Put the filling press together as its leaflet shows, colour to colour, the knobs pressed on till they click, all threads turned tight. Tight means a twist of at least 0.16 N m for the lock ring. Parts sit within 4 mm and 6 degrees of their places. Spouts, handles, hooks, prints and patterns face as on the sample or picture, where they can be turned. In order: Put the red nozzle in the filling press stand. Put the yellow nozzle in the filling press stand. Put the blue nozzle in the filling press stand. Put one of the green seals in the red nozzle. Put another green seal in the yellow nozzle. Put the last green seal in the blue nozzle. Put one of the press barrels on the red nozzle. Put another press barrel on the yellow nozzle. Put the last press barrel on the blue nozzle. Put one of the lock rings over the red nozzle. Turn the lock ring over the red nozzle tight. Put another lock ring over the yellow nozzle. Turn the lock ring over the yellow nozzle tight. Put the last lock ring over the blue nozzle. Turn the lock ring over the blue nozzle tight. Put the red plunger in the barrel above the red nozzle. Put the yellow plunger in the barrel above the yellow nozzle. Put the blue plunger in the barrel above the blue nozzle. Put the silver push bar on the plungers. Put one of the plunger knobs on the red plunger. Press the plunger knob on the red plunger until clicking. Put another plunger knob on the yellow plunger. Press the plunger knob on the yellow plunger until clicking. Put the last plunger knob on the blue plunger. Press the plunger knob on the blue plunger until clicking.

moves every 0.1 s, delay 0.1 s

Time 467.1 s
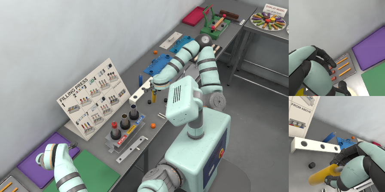C549 R515747474500600501483499599019t513523604i520555605m505556605e574678494 L413717349500600500594500465021t514484590i514438592m505463563e480689283

R473474462
R470474465
R468474469
R466475472
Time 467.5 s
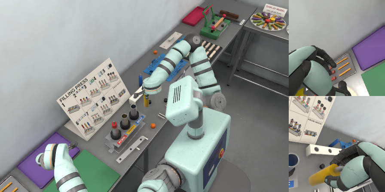C549 R503736457501600501483500599019t513523604i520555605m505556605e558670483 L413717349500600500594500465021t514484590i514438592m505463563e480689283

R464476474
R463477476
R464481478500500501500
R468488480
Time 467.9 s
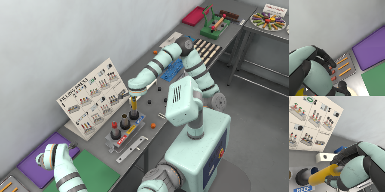C549 R486726445501600500483500599019t513523604i520555605m505556605e546666468 L413717349500600500594500465021t514484590i514438592m505463563e480689283

R479502487500500501500
R490514494
R497517499
R500513501
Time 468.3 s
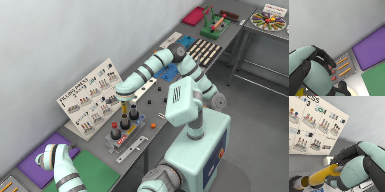C549 R476727439501600500483500599019t513523604i520555605m505556605e538668460 L413717349500600500594500465021t514484590i514438592m505463563e480689283

R502506501
hold
hold
hold
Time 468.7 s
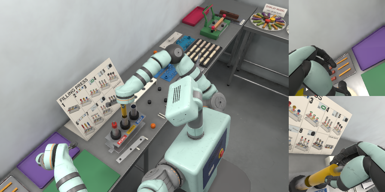C549 R476731439501600500483500599019t513523604i520555605m505556605e536670461 L413717349500600500594500465021t514484590i514438592m505463563e480689283

hold
Rm500493498
R502499501
R502499501
hold
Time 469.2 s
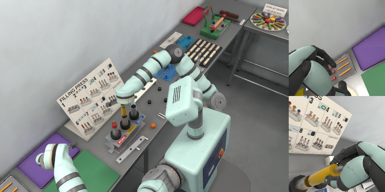C549 R476731439501600500483500599019t513523604i520555605m505556605e536670461 L413717349500600500594500465021t514484590i514438592m505463563e480689283

R502498501
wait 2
R502502500t501514496i498493498m500494498
R502506499
R501506499501500500500
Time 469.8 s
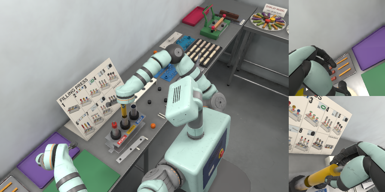C549 R476731439501600500483500599020t513523604i520555605m505556605e536670462 L413717349500600500594500465021t514484590i514438592m505463563e480689283

R501505500i499492498
R502504500t501515496
R502504500
R502506500
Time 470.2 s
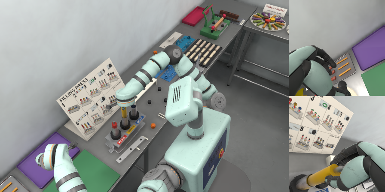C549 R476735439501600501483499599020t513523604i519555605m505556605e535671462 L413717349500600500594500465021t514484590i514438592m505463563e480689283

R502510500t500514496
R501517501t500513497
R501523501
R501526501t501512497i499493498m500495498
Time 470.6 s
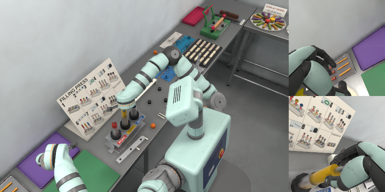C549 R476739439501600501483499599020t512523604i520555605m505556605e533673462 L414717349500600500594500465021t514484590i514438592m505463563e480689283

R502525501t501511497i499494498
R502521500
R502516500
R502509501t502513496
